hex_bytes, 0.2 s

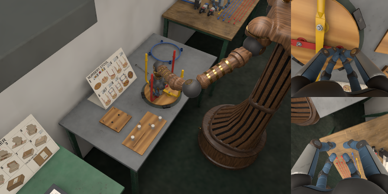R 655 1190 2082, 0 100 0, 13 0 99, 40, tips 0 -30 179, 30 0 179, 0 30 179, -29 0 178. L 102 1521 1365, 0 100 0, 40 0 -92, 4, tips 0 12 180, 12 2 179, 3 -11 178, -13 -1 179. Base. Camera 1579, 1 75 66, 100 -1 0

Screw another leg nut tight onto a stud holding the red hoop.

800800800800800800CB98008008008008008008008008008008008008017FE7FA7FC7FDCD0FA480081B80681F7CF8037C87DF8267F2821806800800800
